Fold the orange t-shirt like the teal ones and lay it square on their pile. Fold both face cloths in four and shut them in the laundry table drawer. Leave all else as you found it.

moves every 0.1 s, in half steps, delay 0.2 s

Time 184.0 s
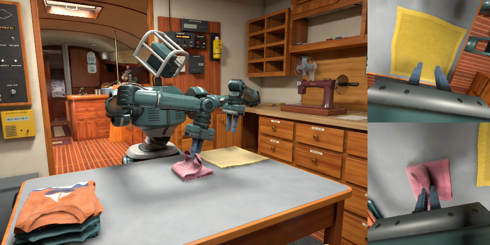C508 R509573497476596488586527543007e450511487 L556557552490599495456500590031e598524618

R514520507489500520500
R511520506489500520500
R509520505491500520500
R509518505492500516500
R508518503493500514500
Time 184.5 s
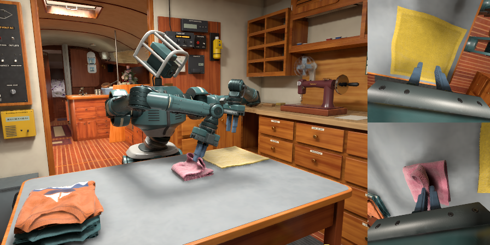C508 R512578499462591481581542540007e460513493 L556557552490599495456500590031e598524618

R506516502491500514500
R501512503
R502504501
hold
hold
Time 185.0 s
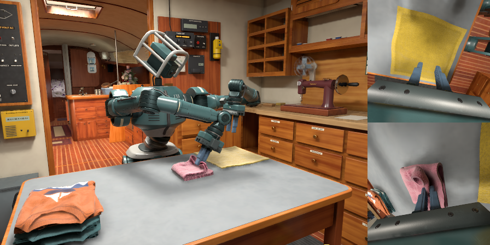C508 R513582500453585476576553537007e469516498 L557557552490599495456500590031e598524618

hold
R505500504
R511502506
R509502505
R503500503503500499508
R503500503505500491500
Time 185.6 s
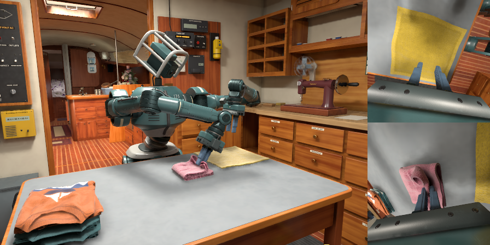C508 R515582500453585476576553537007e469517499 L556557552490599495456500590031e598524618

R508502503511500480516
R509502503513500475500
R509502505513500475510e462488474
R511502506512500477500e465492478
R511500504512500479508
